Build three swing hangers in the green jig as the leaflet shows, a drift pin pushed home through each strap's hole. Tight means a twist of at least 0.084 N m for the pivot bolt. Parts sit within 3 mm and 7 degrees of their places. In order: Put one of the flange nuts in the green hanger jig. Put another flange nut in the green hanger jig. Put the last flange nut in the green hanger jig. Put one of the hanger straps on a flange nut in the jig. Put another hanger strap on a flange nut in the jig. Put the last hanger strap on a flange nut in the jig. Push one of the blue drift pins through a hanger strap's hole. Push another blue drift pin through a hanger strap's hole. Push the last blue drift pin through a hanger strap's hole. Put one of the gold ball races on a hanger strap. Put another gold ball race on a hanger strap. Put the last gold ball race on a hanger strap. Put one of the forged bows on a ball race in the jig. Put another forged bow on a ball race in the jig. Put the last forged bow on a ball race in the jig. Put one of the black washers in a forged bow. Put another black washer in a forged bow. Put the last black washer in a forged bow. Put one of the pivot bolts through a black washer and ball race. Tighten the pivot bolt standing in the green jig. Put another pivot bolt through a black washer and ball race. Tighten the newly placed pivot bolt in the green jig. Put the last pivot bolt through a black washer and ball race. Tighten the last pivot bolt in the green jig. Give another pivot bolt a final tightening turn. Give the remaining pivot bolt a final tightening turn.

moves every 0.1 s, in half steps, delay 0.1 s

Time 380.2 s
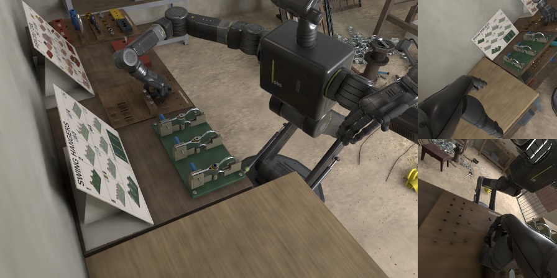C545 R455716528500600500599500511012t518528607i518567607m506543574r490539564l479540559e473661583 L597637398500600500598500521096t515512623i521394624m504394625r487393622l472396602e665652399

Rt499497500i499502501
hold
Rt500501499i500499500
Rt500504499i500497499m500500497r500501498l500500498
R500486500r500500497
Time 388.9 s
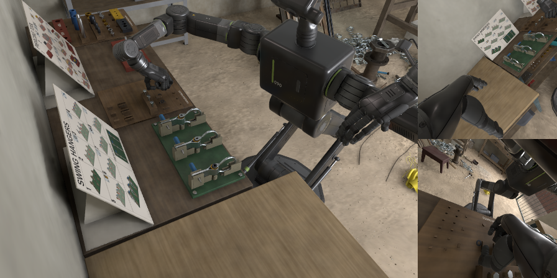C545 R457709528500600500599500512014t517526606i517567608m507543574r490540566l478539559e474660584 L597637398500600500598500521096t515512623i521394624m504394625r487393622l472396602e665652399

R500530502
R502524502502500502500
hold
hold
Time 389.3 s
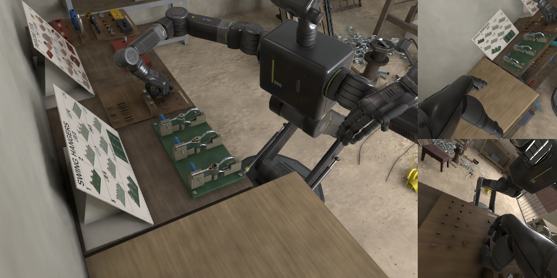C545 R456716528500600500599500512014t517526606i517567608m507543574r490540566l478539559e474662584 L597637398500600500598500521096t515512623i521394624m504394625r487393622l472396602e665652399

R500500500
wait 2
Rt500505500i500496500
hold
Ri500496501
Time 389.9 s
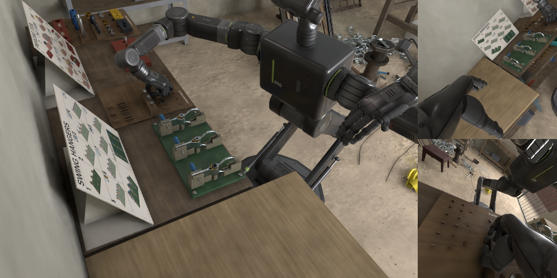C545 R456716528500600501599500512011t517528606i517565607m507543574r490540566l478539559e474662584 L597637398500600500598500521096t515512623i521394624m504394625r487393622l472396602e665652399

Rt500502500i500496501
Ri500496501
Rt500502500i500495500
Rt500503500i501495500
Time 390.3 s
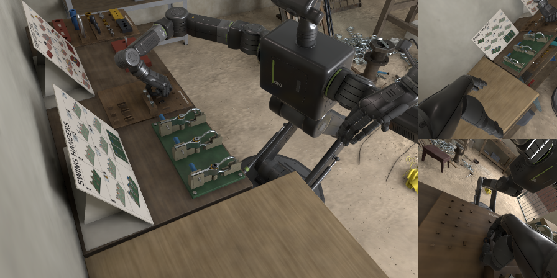C545 R457716528500600501599500512005t517532606i518561608m507543574r490540566l478539559e474662584 L597637398500600500598500521096t515512623i521394624m504394625r487393622l472396602e665652399

Rt500503500i501495500
Rt500501500i500500501
Rt500501498i500498498r500500499
Rt500502498i500497498m500500497r500500497l501500497
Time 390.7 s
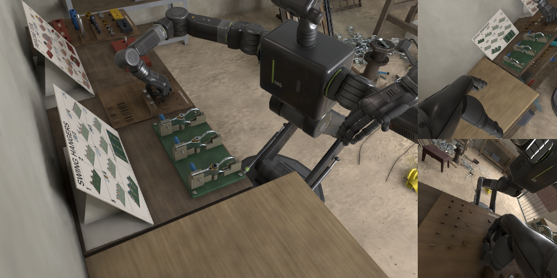C545 R457716528500600501599500512003t517533607i518559608m507543574r490540566l478539559e474662584 L597637398500600500598500521096t515512623i521394624m504394625r487393622l472396602e665652399

Rt501503498i501496498
Rm500500497r500500497
Rm500500497r500500497l500500498
Rm500500497l500500498
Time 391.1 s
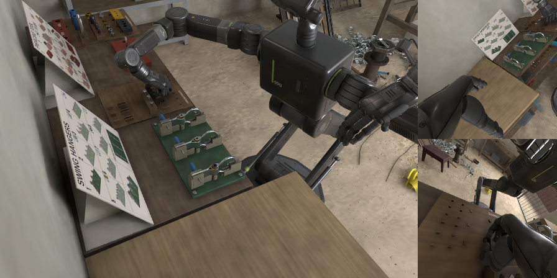C545 R456716528500600501599500512003t518533606i519559607m507543571r490540562l479539556e474662584 L597637398500600500598500521096t515512623i521394624m504394625r487393622l472396602e665652399

Rm500500497r500500497l500501498
hold
Rm500501498r500501498l500501498
R500492502
R500484502
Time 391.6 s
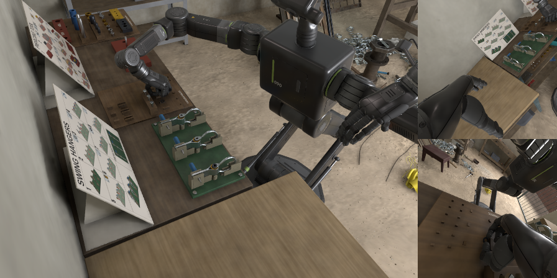C545 R456716528500600501599500512003t518533606i519559608m507544567r490541559l478541553e474662584 L597637398500600500598500521096t515512623i521394624m504394625r487393622l472396602e665652399

R500478502
R502480500
R502486500
hold
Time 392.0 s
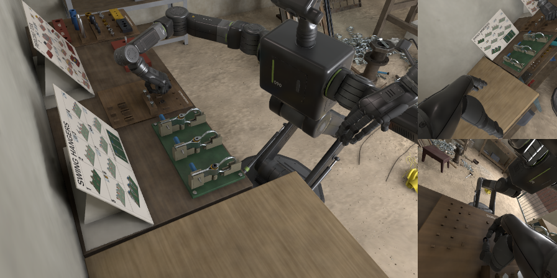C545 R456713528500600501599500512004t518533606i519559608m507544566r490541559l478541553e474661584 L597637398500600500598500521096t515512623i521394624m504394625r487393622l472396602e665651399

R500498502
hold
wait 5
R507478489498510500500
R512458475498520500500
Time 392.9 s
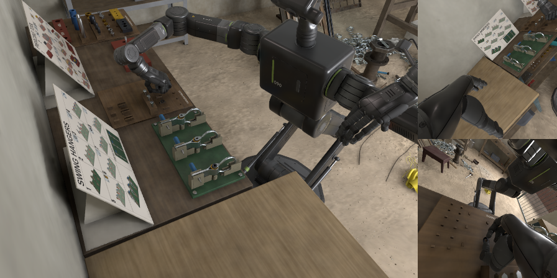C545 R456712528500600501599500511004t518533606i519559608m507544566r490541559l478541553e474661584 L597637398500600500598500521096t515512623i521394624m504394625r487393622l472396602e665651399

R522448456500530500500e497478492
R529450441500534500500
R536456427500538500500
R539466420500538500500
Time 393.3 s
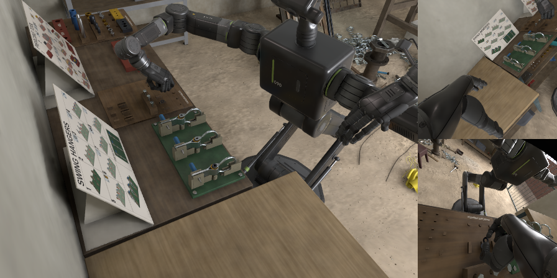C545 R461702518499600500599501490004t518533606i519559608m507544566r490541559l478541553e473658583 L597637398500600500598500521096t515512623i521394624m504394625r487393622l472396602e666651399

R541472418500538500500
R543476414498540500500
R543480412498540500500e492488473
R543484412498538500500e491484469
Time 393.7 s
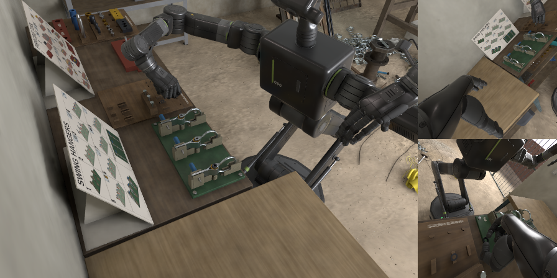C545 R469697501499600501593501463004t518533606i519559608m507544566r490541559l478541553e471656578 L597637398500600500598500521096t515512623i521394624m504394625r487393622l472396602e666651399

R544486408498538500500e491484463
R544488408498540500500e490486457
R544490406498540500500e492484457
R546492406498538500500e491486447
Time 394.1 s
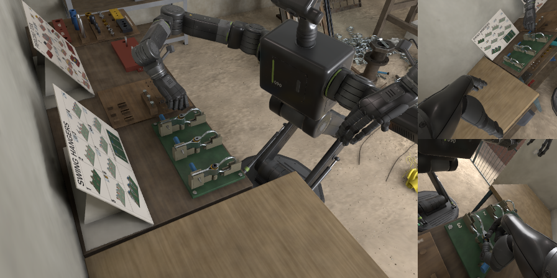C545 R478695482500600501579501439004t518533606i519559608m507544566r490541559l478541553e470653570 L597637398500600500598500521096t515512623i521394624m504394625r487393622l472396602e665651399

R546492404496538500500e493482444
R546496406498540500500t499503499m500500499r500501499e496476436
R544496408498538500500
R543496414498534502500
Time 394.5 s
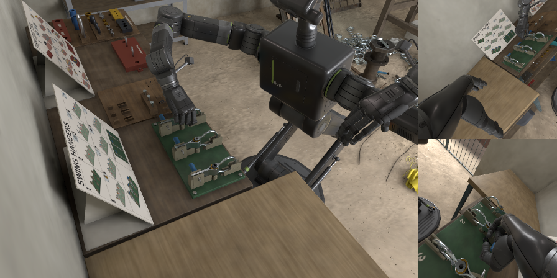C545 R488694462501600501560501420004t518533607i519558608m507545566r490542558l478541553e468649558 L597637397500600500598500521096t515512623i521394624m504394625r487393622l472396602e665652399

R532500435498528502500
R520498456498520502500
R510498479
R503498494498504500500
